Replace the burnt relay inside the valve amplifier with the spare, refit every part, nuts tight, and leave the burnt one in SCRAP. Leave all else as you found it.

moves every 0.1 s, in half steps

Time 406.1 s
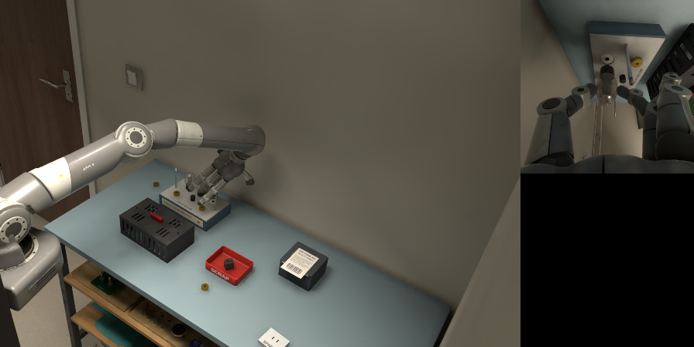C535 R484781629459587529441499419033t500470675i530602674m500527678r470594676e426702563

R502534500500500502500
R500526500
R500518500
R500514500500500500500
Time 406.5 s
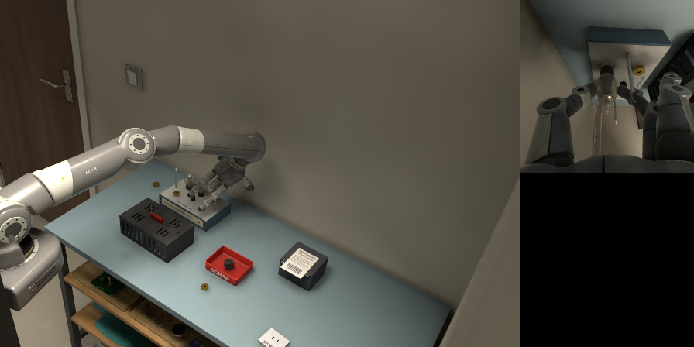C535 R484786629459586529441499419033t500470675i530602674m500527677r470594676e428707562

R500508500
Rt500516495i500506496m500477492
Rt500519494m500472490
Rt500521492m500468487
R500506500t500525490m500463483
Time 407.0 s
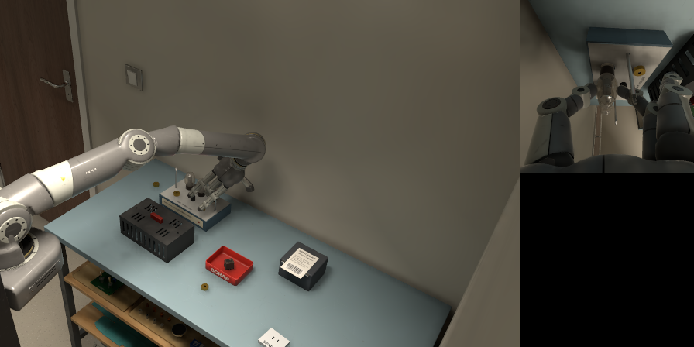C535 R484787629458586529441499419032t500471675i530602674m500526677r470594676e428707562

R500510500t500528489m500459481
R500514498
R500518498
R500520498
